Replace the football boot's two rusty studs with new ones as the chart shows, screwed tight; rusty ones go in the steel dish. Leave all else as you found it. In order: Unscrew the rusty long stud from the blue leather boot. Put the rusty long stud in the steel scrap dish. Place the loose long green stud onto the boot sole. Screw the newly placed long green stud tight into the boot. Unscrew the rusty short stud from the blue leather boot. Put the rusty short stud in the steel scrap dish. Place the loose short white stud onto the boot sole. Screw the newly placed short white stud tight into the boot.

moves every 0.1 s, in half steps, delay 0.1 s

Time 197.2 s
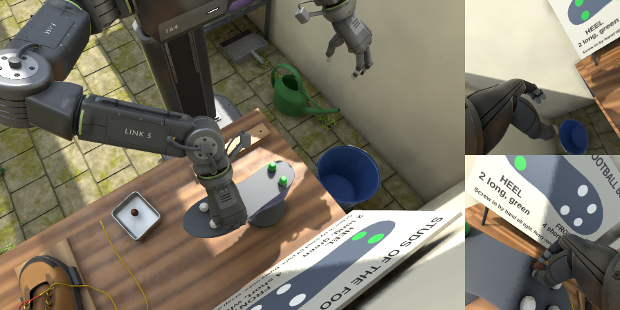C564 R495667298500600500539500408005t513526604i514550605m505537560r491534553l482533549e413598330 L555644376500600500424500565053t513493604i520428606m505428605r492466555l482467550e576584457

Rt508546466m500500497r500500498
Rt508544468r500500498l500500498
Rm500500497r500500498l500500498
hold
Ri512454462m500500498r500500498l500501498
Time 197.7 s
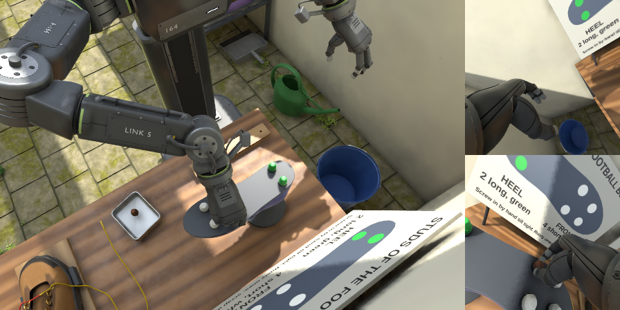C564 R494667299500600500539500408003t513529603i513553604m505537556r491534551l482533546e413599330 L555644377500600500424500565053t513493604i520428606m505428605r492466555l482467550e576584457

Rm500500498r500501498
hold
R498496496m500501498r500501498l500501498
R495496494
R493496495
R493496495
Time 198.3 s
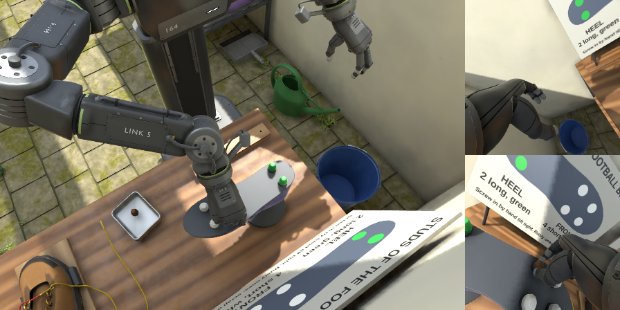C564 R494667299500600500540500408004t513529603i513553604m505537553r491535548l482535543e413599330 L556644377500600500424500565053t513493604i520428606m505428605r492466555l482467550e576584457

hold
hold
R493496495
R491496493
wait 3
R495496494500500500500
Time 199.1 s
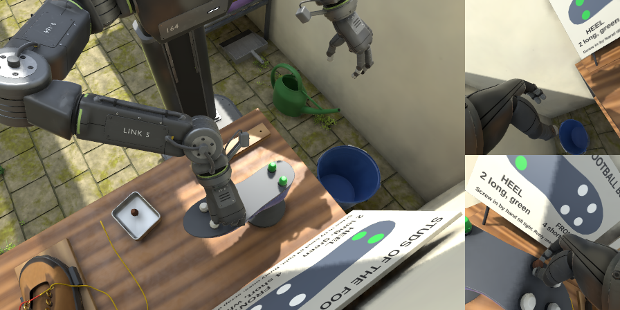C564 R494667299500600500540500408004t514529603i513553604m505538553r492535547l482535543e412599330 L556644377500600499424500565053t513493604i520428606m505428605r492466555l482467550e576584457

R498496496
R500496496500496500500
R500496498500494500500
R502496498500486500500
R502496498500478498500e492500501
